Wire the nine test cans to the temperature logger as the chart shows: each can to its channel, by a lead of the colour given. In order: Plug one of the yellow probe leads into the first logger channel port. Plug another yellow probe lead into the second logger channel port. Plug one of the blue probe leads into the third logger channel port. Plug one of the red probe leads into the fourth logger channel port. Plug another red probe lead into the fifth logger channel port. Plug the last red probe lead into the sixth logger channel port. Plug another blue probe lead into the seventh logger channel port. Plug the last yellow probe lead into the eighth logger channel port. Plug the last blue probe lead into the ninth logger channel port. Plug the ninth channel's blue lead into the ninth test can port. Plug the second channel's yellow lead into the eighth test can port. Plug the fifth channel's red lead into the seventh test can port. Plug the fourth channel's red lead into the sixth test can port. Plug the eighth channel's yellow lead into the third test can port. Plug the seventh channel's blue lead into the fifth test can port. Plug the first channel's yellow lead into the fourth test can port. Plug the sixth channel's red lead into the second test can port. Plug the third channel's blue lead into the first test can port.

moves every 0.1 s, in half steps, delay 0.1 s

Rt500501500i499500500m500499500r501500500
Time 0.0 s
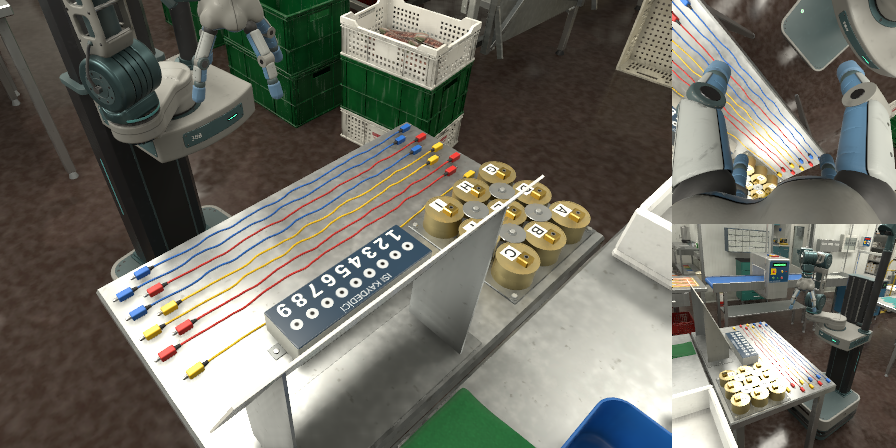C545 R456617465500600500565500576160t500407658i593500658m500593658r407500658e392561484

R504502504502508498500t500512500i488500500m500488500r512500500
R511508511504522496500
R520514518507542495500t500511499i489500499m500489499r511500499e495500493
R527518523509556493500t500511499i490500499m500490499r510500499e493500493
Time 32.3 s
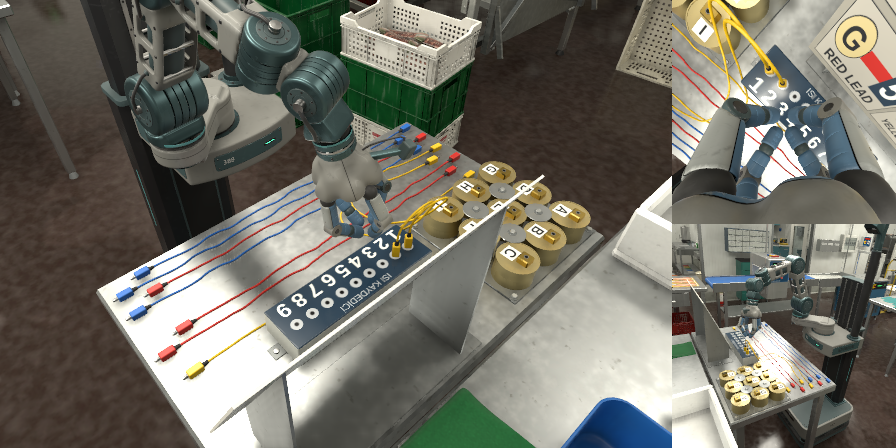C545 R505649402525597498430516431021t500478656i521500656m500518654r482500655e436564447

R377470498482478530500t500497501i503500501
R375478500480476534500i502500501m500504502r496500502
R373486499482474536500
R373490499483474538500
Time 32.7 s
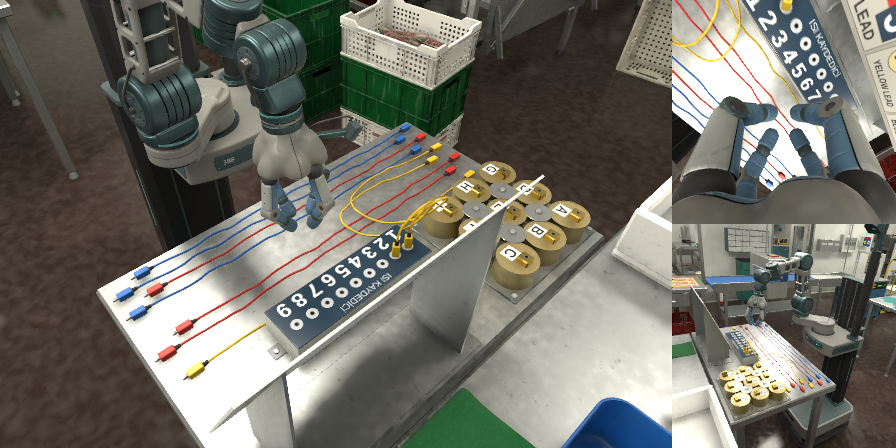C545 R478643401505599487442492419030t500475657i524500657m500524657r476500657e424561457

R373496499485474543500
R373500499485474543500
R375506500489474543500
R375512500491476543500
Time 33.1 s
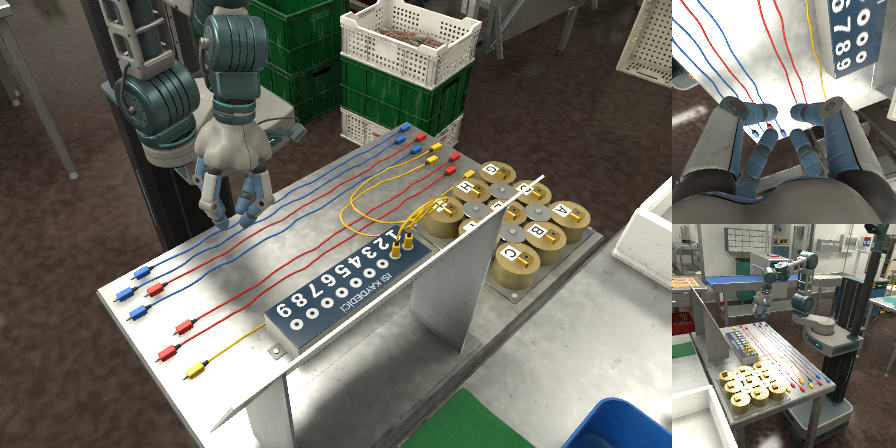C545 R451643401481595476463470412030t500475657i525500657m500525657r475500657e416561463

R377520498491476543500
R379528498493478543500
R381540500495480542500e485500494
R391554499496484536500e489500489
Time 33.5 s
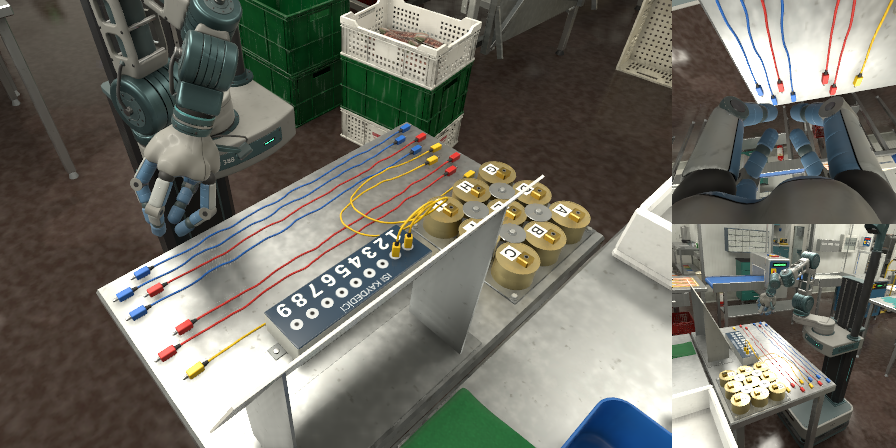C545 R426649400460585467488459409030t500475657i525500657m500525657r475500657e411561464

R409564500497490524500e497504488
R437568501e504508486
R466562502502498502500e508510485
R484548502e514508485
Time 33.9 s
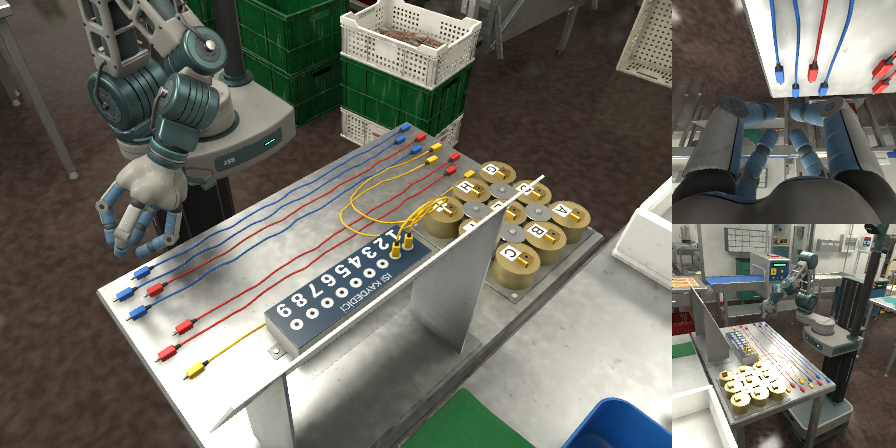C545 R411662400452580464497457410030t500475657i525500657m500525657r475500657e412562461

R496526502e509506491
Re502504498
R500500500
hold
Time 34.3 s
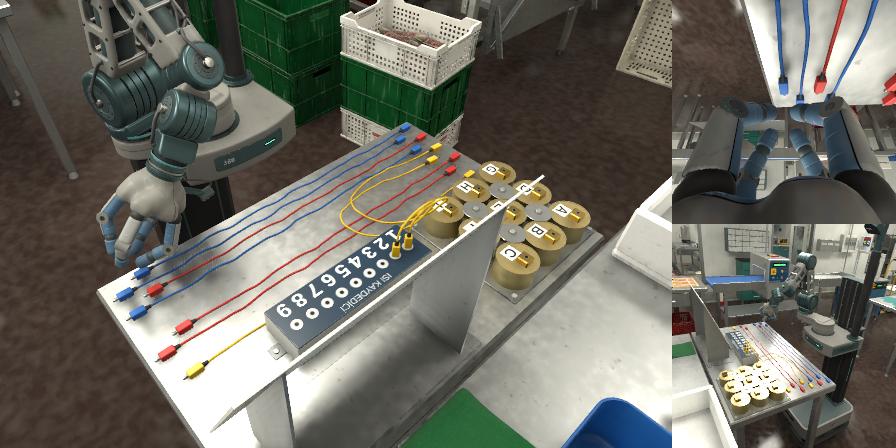C545 R410665401452580464497458409030t500475657i525500657m500525657r475500657e413563460

R502502498500498500500
R502516500498492502500
R504530504498488502500e510512501
R505538505500490500500e512516497
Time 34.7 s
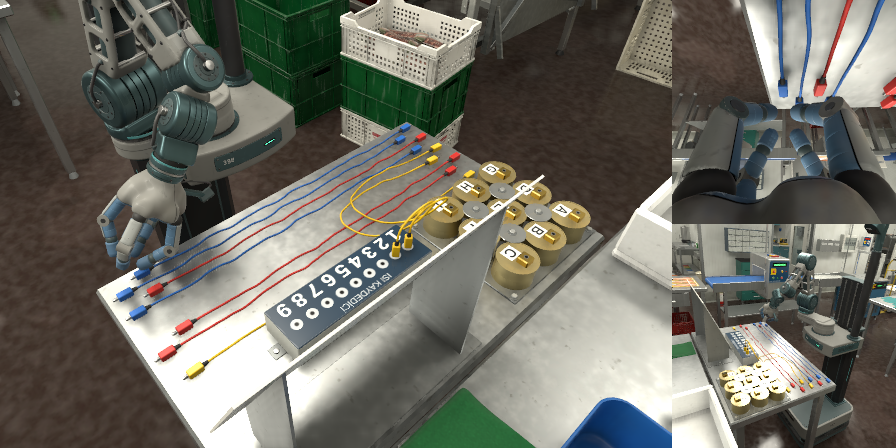C545 R411669400453579461502457410030t500475657i525500657m500525657r475500657e415564459

R503536506e517518492
R506530503e513516495
R504524502
R500516502
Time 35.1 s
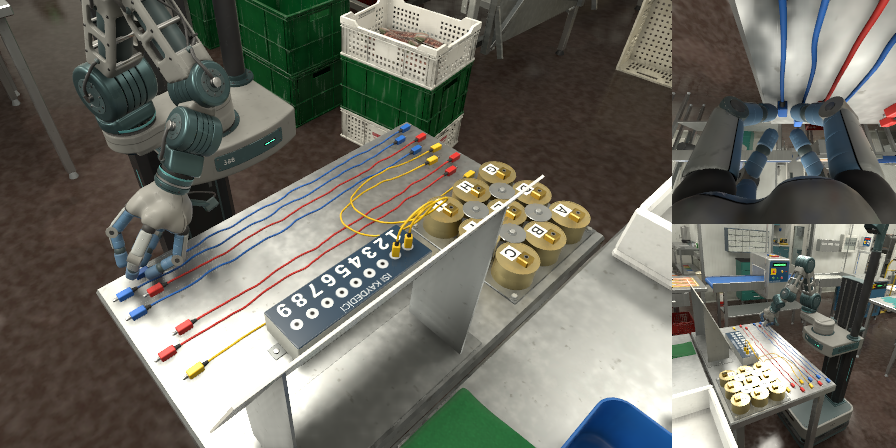C545 R412675401454580461503457410030t500475657i525500657m500525657r475500657e418567458

R502510500t500505500i495500500m500494500r506500500
Rt500510501i490500501m500488500r512500500
R498506500t500507501i494500501
Rt500501498i496500497m500495496r505500496
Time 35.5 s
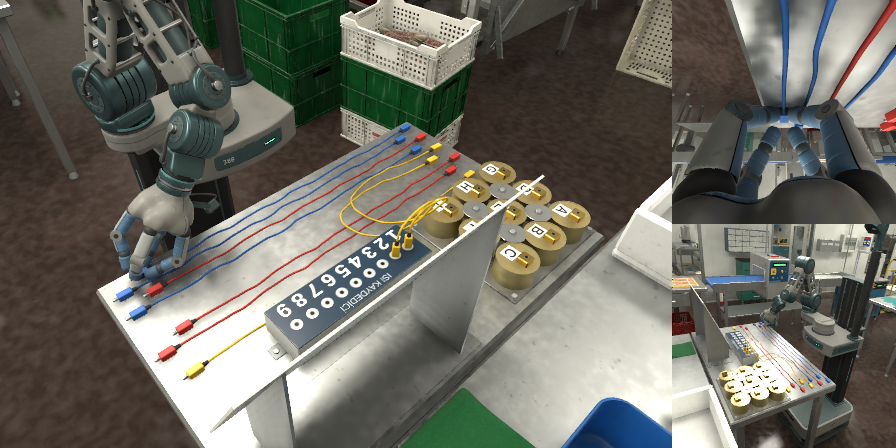C545 R412676402455580460503457410015t500481658i519500658m500516658r484500658e418567458

Rt500505494i488500491m500491492r509500492
Rt500510492i481500488m500486489r514500489
Ri482500490m500489492r512500492
R500502500t500511495i482500491m500490494r511500494
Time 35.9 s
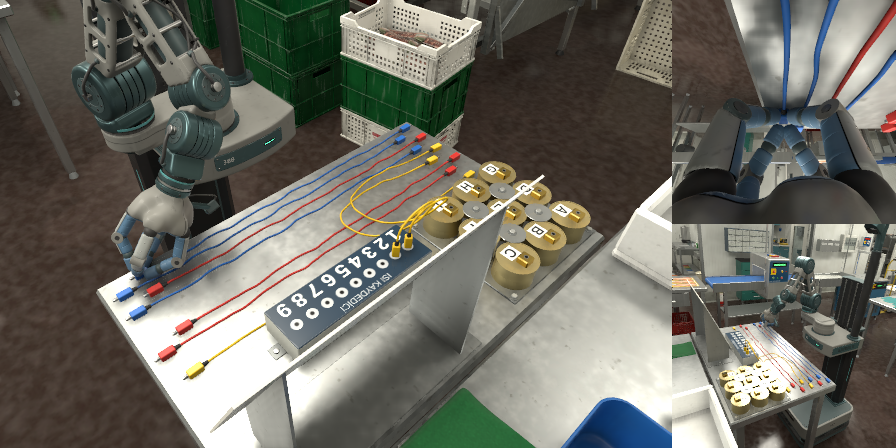C545 R412677401455580460504457410009t500481655i518500655m500510652r491500652e418568458

Rr510500495
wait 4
R498500500
R498496500
R498488500
R500478500t500506498i488499495m500496499r504500498
R502462500t500503500i494499498m500502502r498500501
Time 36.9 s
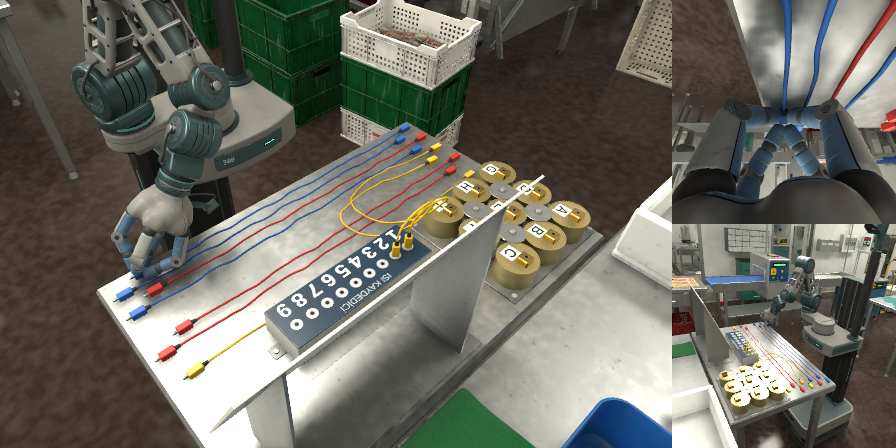C545 R412675401455580461503457410010t500481655i518500656m500510652r491500652e417566459

R506446499t500503499i494499497m500501501
R514428500499502494500t500505498i492499496m500499499r501500499
R526416501500504486500t500507497i489499495m500496498r504500498
R542410501499510472500t500508496i487499493m500494496r506500496
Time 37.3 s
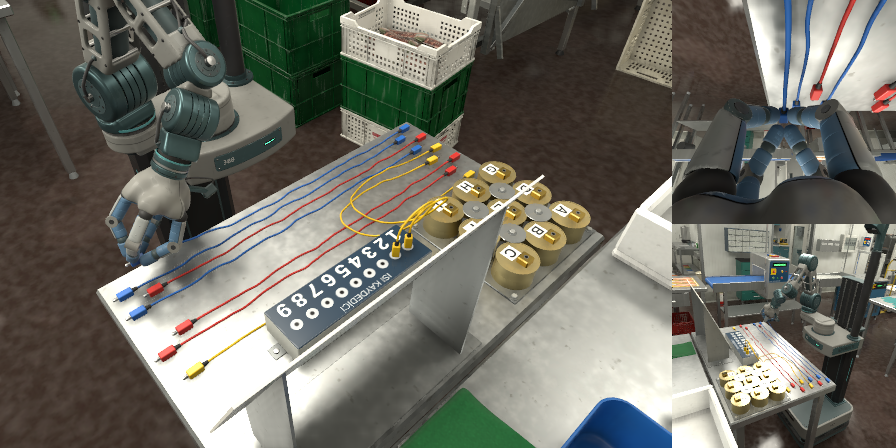C545 R414662401457581460501457410012t500480656i519500656m500512653r488500653e408562465

R561414499501514458500t500509496i485499493m500492496r508500496
R579426499502518448500t500510495i483499491m500491495r509500495
R591440500505520444500t500512495i481499490m500489494r511500494
R601456500509520443500t500512494i482499490
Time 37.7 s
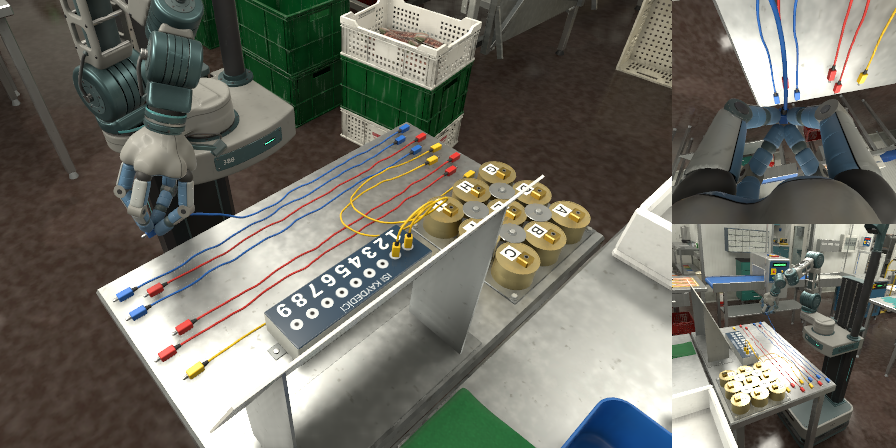C545 R429646402481591464479461411010t500481656i518500656m500510652r490500652e397561472

R605468498511522441500t500511494i482499490m500490494
R609480499515522441500i482499490
R613488501519522440500
R615496501523522440500
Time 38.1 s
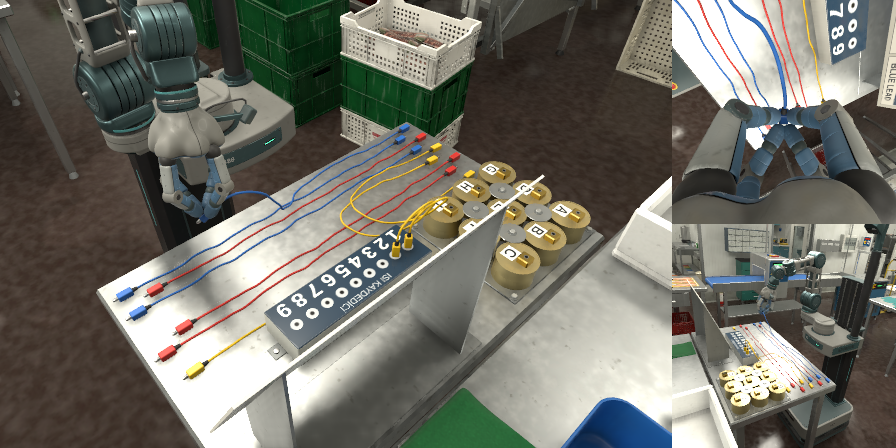C545 R452640402514595473453482414009t500481656i518500656m500510652r490500652e397561471

R616502504527522443500t500511495i482499490
R618510504529520445500i482499490
R619518502530516447500i482499490e533518439
R619524502530514451500i482499490e540526432
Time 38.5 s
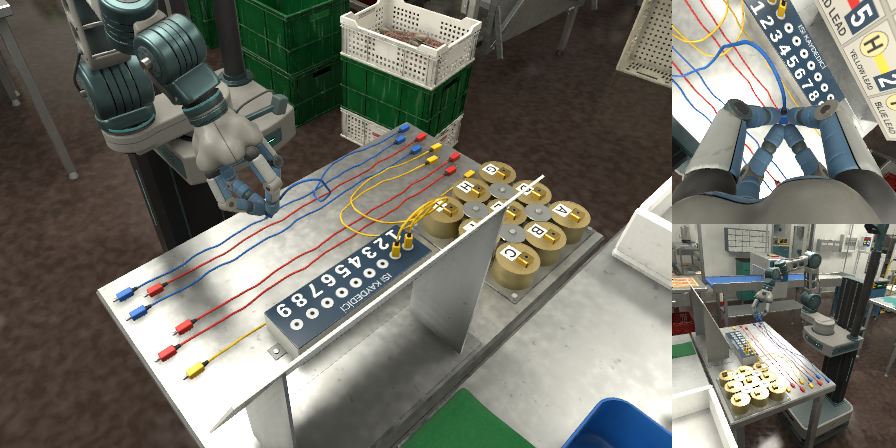C545 R477641403547587485440519423009t500481656i518500656m500510652r490500652e403563462

R614530503529512457500i482499490e546530431
R602536502521508472500i482499490
R580542501510504485500i482498490
R552542502i482498490
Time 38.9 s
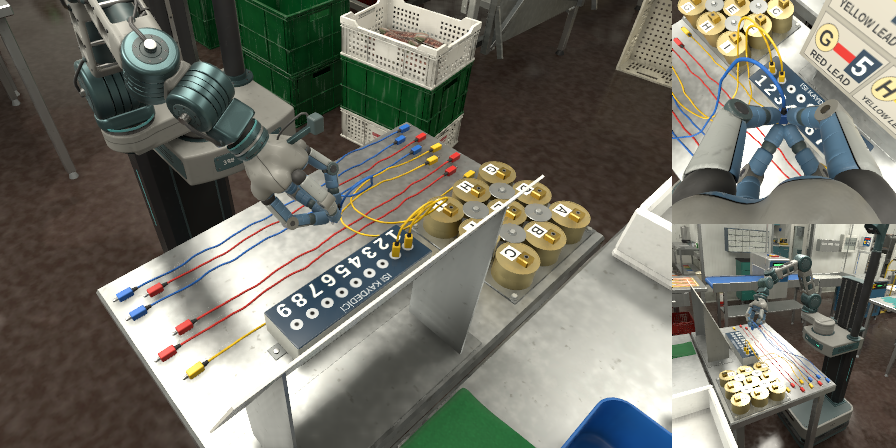C545 R500647403565576495442545432009t500481656i518500656m500510652r490500652e413568450

R528538501i482498490
R510524499i482498490
R502510500t500506497i488498494m500496498r504500498
Rt500503499i494498497m500502501r498500501
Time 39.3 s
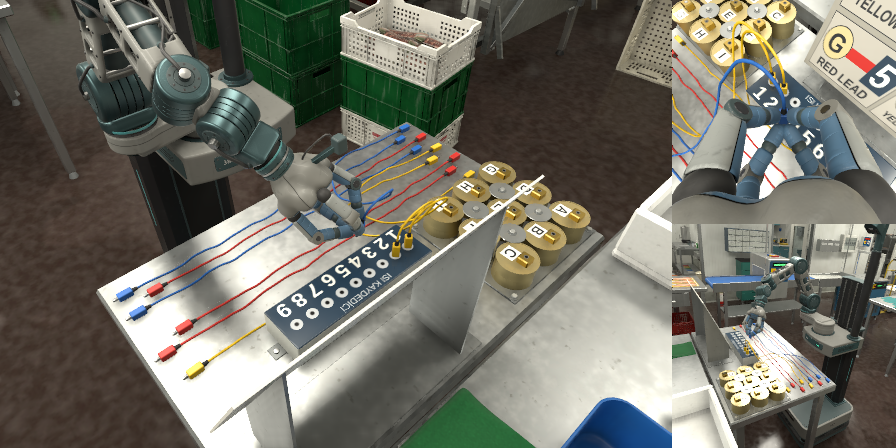C545 R505653403567574495443547433009t500481656i518500656m500510652r490500652e417569447

Ri494498497
Ri493498497
Ri493498497
Ri493498496
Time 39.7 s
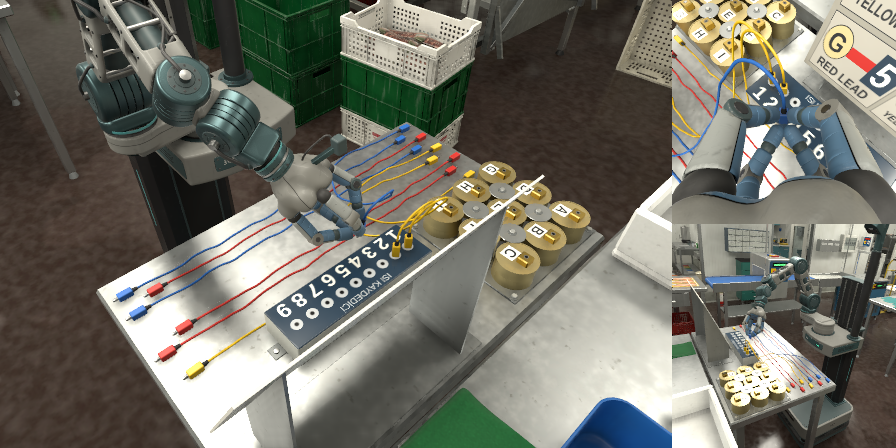C545 R505653403567574495443547433013t500480656i519500656m500512654r488500654e416569447

Ri493498496
R511504493i493498496
R526510485i493498497
R541520477498502500500i493498497
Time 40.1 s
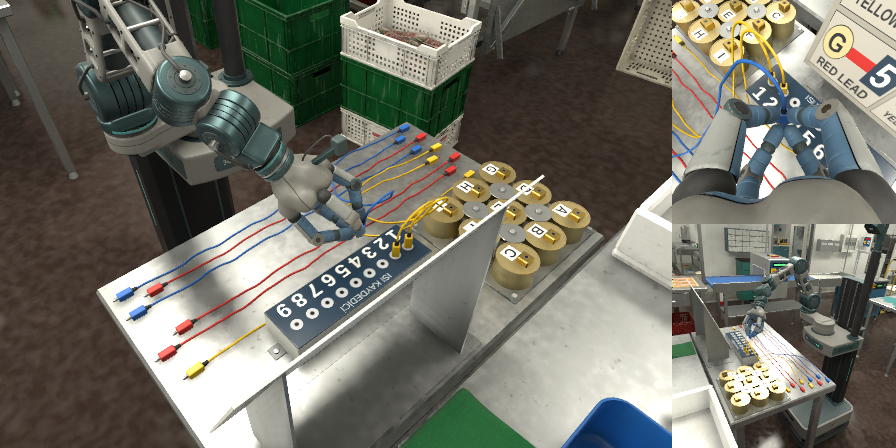C545 R506654402567574495443547433013t500480656i519500656m500512654r488500654e419570445

R547526473496502500500i493498497
R539530476t500505498i492497497m500498499r502500499
R526532485498500500500t499506497i490497495m500496498r504500498
R513526493i490497495
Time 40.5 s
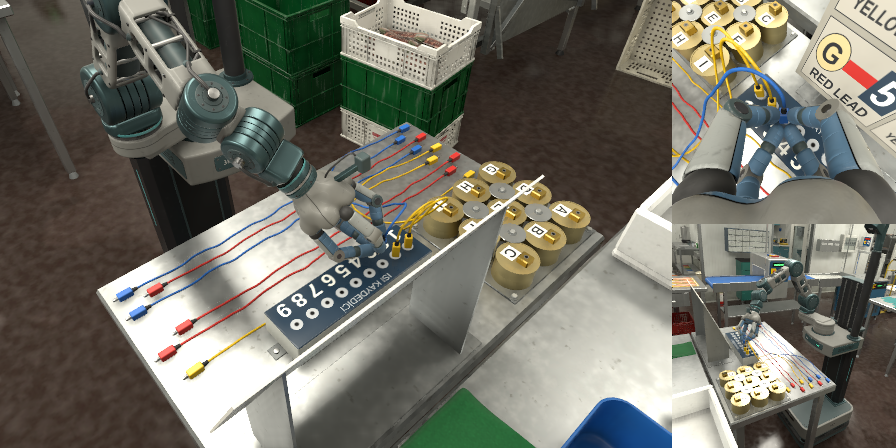C545 R515660397567574493442546432013t500480656i519500656m500512653r488500653e426574440

R504518498t500504498i493497497m500499500r501500500
R500512500i494497497
R500508500i494497498
R500506500i494497497
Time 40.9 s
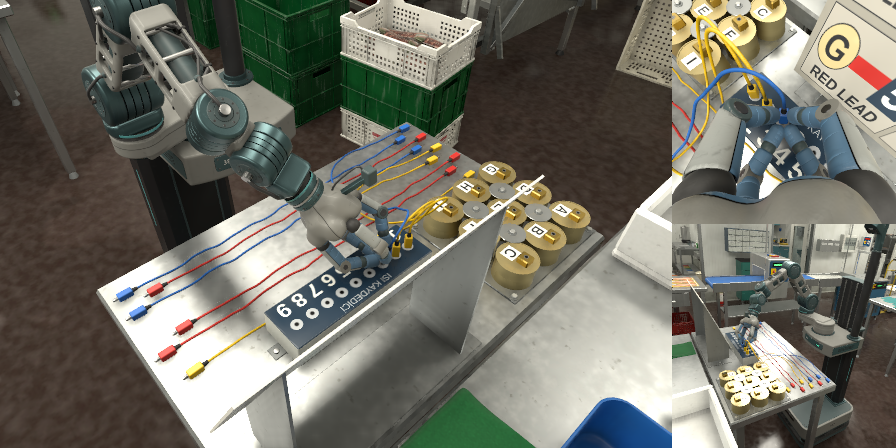C545 R516663397567574493442546432013t500480656i519500656m500512654r488500654e428575439

R500506500i494497497m500499499r501500499
R496504500501500512500t499506498i491497496m500497498r503500498
R494502501501500526500t499507497i489497495m500495497r505500497
R496498502502502536500t499506498i491497497m500498499r502500499
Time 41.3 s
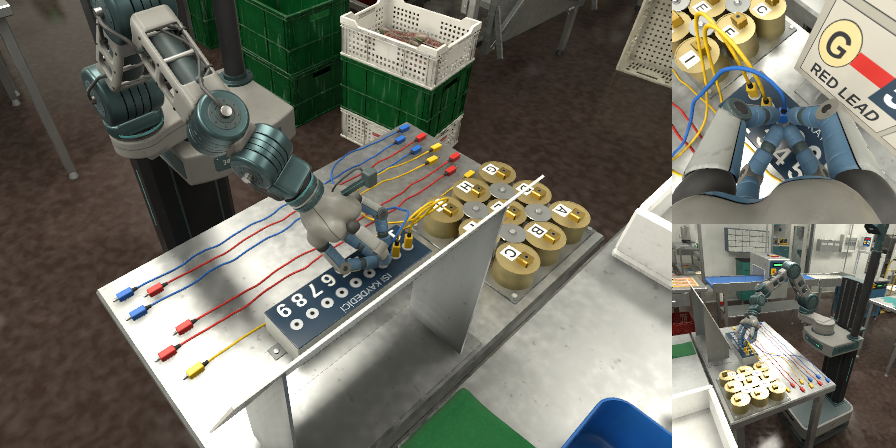C545 R515664397563578493440543432012t500480656i519500656m500512653r489500653e429575439

R498498502503502541500t499507497i489497495m500496498r504500498
R500500500503502543500t499509496i487497493m500494496r506500496
R502502498503502545500t499510495i485497492m500492495r508500495
R502504500502502532500t499512494i483496491m500490494r510500494
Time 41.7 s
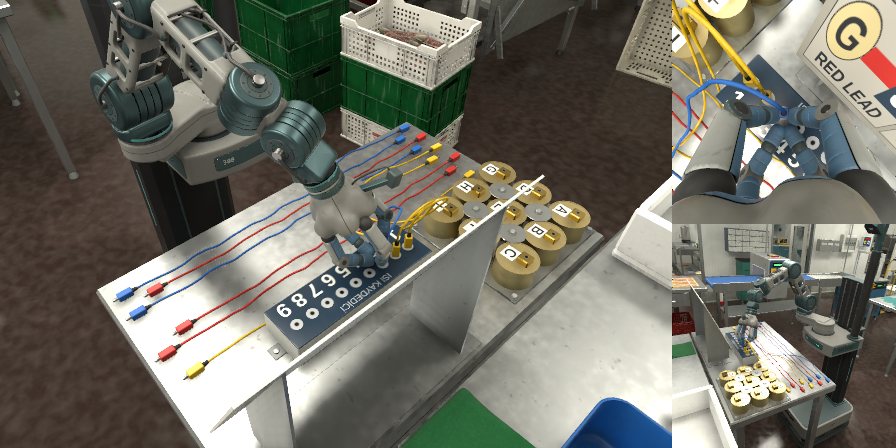C545 R514663397539592494430525433011t500481656i518500656m500511653r490500652e438574439

Rt499512494i482496491m500490494r510500494
Rt499511495i483496491m500490494
Ri483496490
Ri483496490
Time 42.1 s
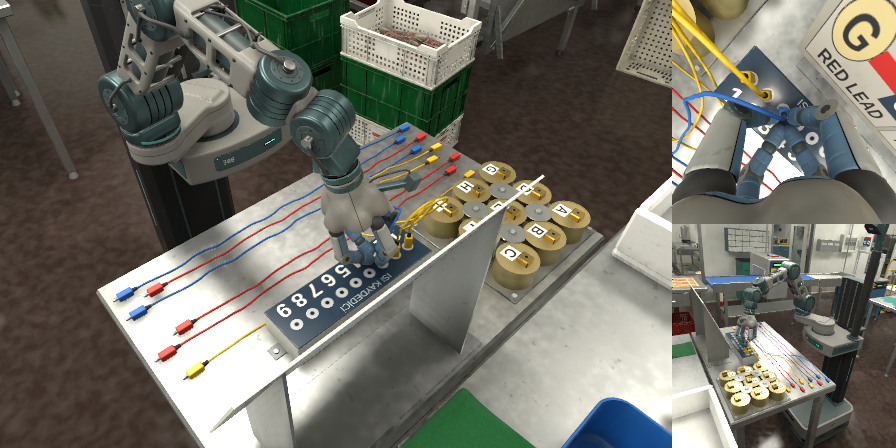C545 R514663397530595495427519434010t500481656i517500656m500510652r490500652e441574439

Ri483496490
Rt499511495i483496491
Rt499511494i483496491
Rt499511494i483496491
R500508500t499519490i473496483m500480487r520500487
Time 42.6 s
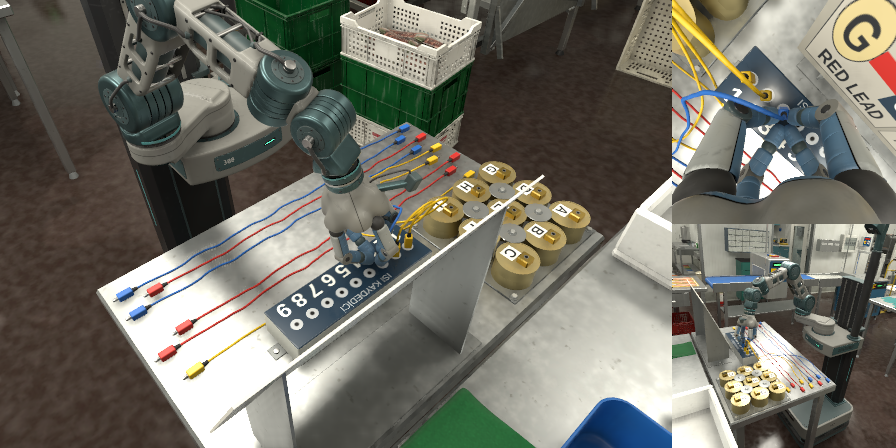C545 R514663397529595495427519434010t500481656i517500655m500510652r490500652e441574439

R500512500t499521488i470496480m500477484r523500484
R500516500t499521488i470496480
R500520500t499521488i470496479m500478483r522500483
R500522500t499520489i470496480e502514496
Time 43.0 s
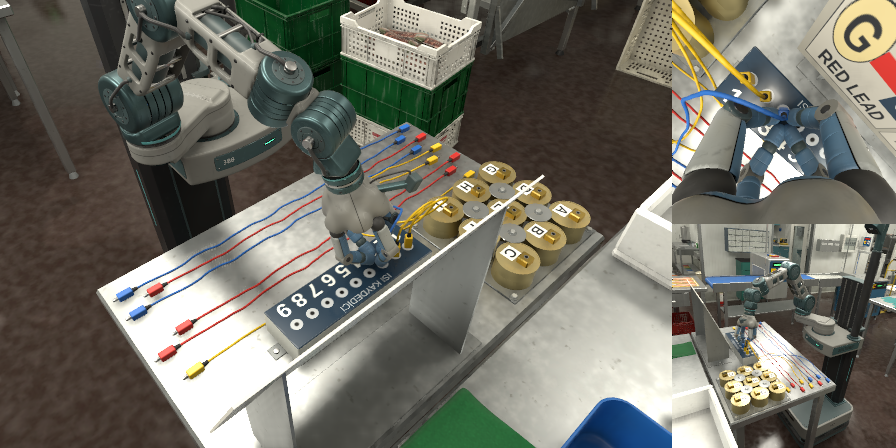C545 R515664397530595494427519434008t500482655i517500655m500509652r492500652e441575439

R498524500t499520489i470496480
R498520500t499520489i470496481m500478484r522500484
Rt499520489i470496481
Rt500521488i469500479
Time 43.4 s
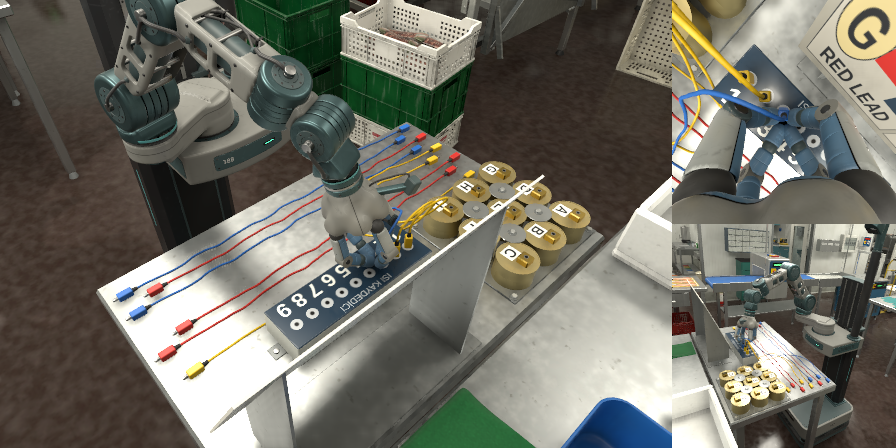C545 R515665397530595494427519434008t500482655i516500655m500509652r492500652e441576439

hold
Rt500520489i471500481m500479485r521500485
R500514500t500510495i485500492m500489493r511500493
R500510500t500499500i501500500m500501500r499500500
R500508500t500498500i502500500m500502500r498500500
Rt500498500i502500500m500502500r498500500
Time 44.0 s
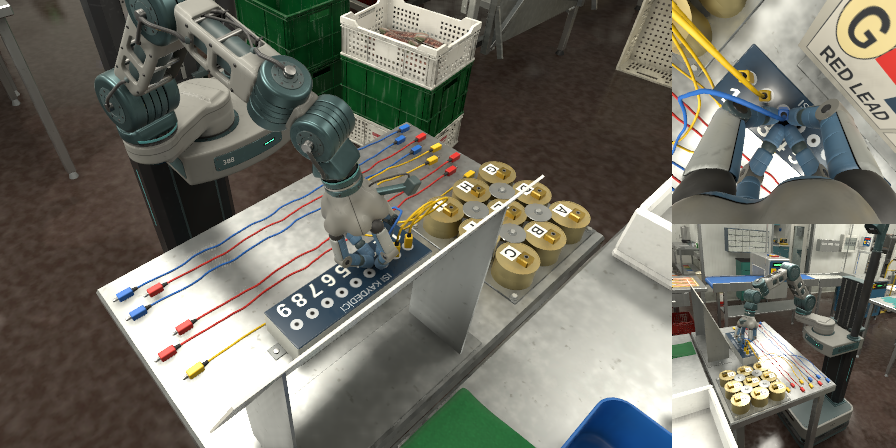C545 R514665397530595495427519434013t500479655i519500655m500511653r489500653e441576439

hold
R502502500
hold
R502500500
R502498500t500501500
hold
R502488500i499500499
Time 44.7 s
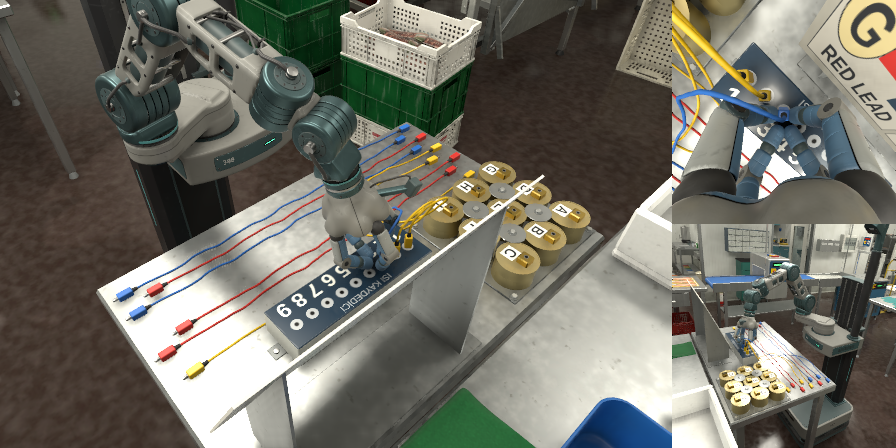C545 R514666397529596495427518434015t500478655i520500655m500512652r488500652e441576439

R500476500t500501499
R496464498i498500499
R490452497
R473442491498498504500i500500501m500503501r496500501
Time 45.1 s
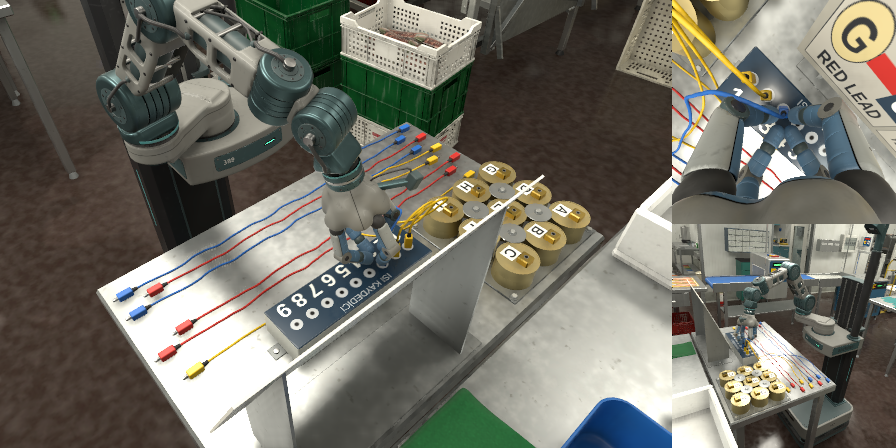C545 R514660397529596495427519434014t500479655i519500655m500512652r488500652e439574440

R451438484495494509500t500498502i503500502m500507503r492500503
R426444475490486517500t500497502i505500502m500509504r490500504
R409452471485480524500t500497502m500509504r492500504
R397464468480474532500t500498501i503500501r494500502
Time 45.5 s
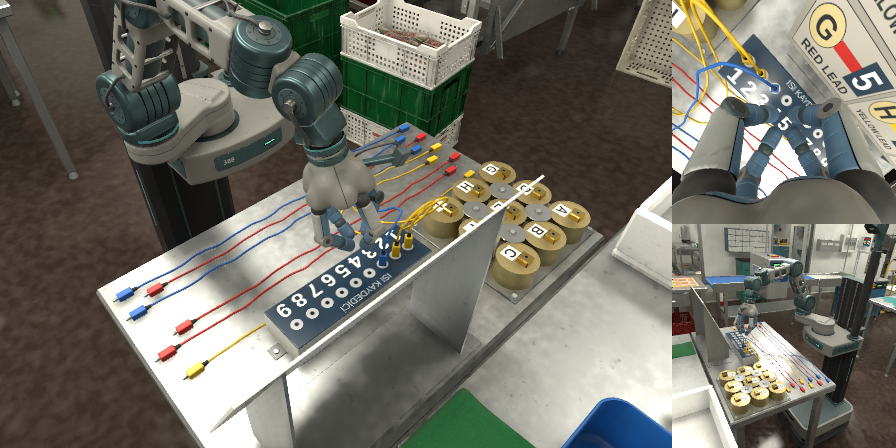C545 R502648393522597491431509428023t500477656i522500656m500519655r480500655e432569444

R393474467479472538500i502500501m500504501r496500501
R391484465481470542500
R393492465483470546500
R393500465484470549500
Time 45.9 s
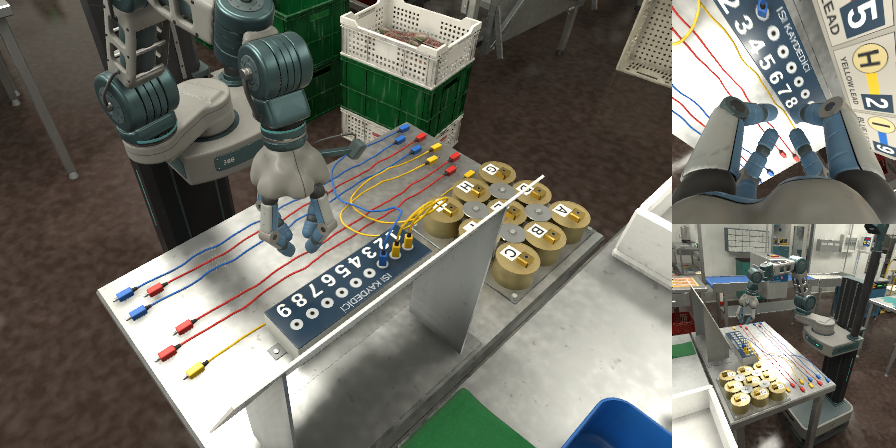C545 R479642385500598480449482416029t500476657i524500657m500524657r475500657e430566448

R393506467488470549500
R393516467490472549500
R395526466490474549500
R401540468494476548500
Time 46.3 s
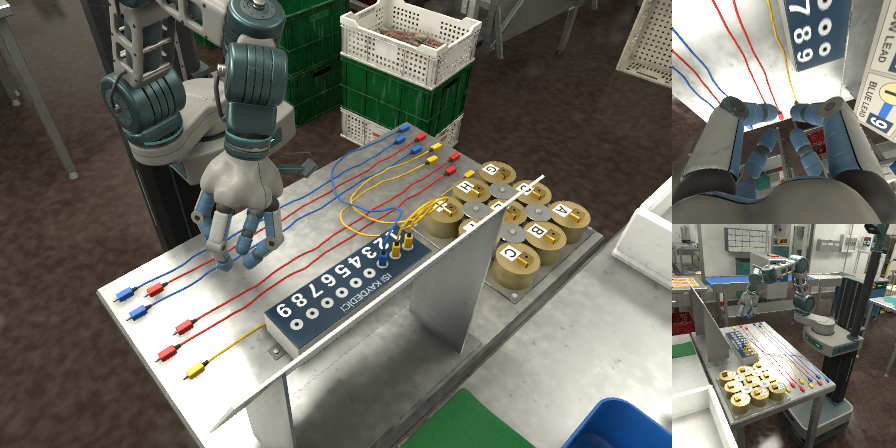C545 R456644378474592469476463410030t500476657i524500657m500525657r475500657e432566448

R407556471497478544500
R424566475498482534500e511524477
R446572484498490520500
R469566492499496510500
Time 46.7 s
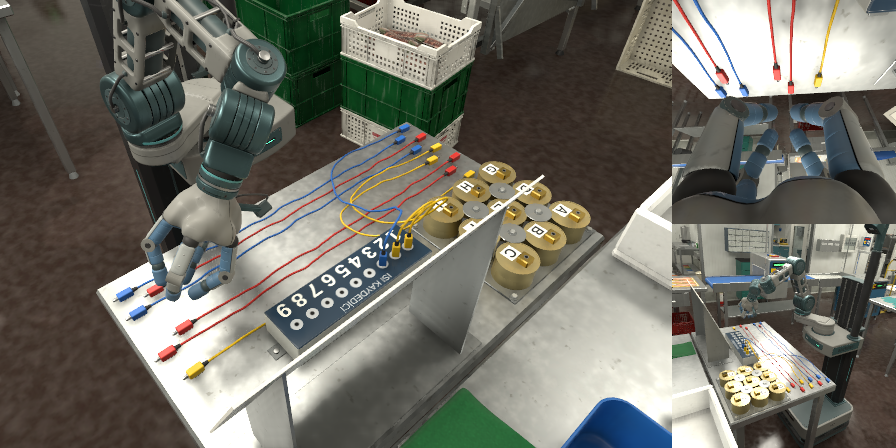C545 R438656372456582463500458409030t500476657i524500657m500525657r475500657e434570443

R486554496
R494534499
R496514500
hold
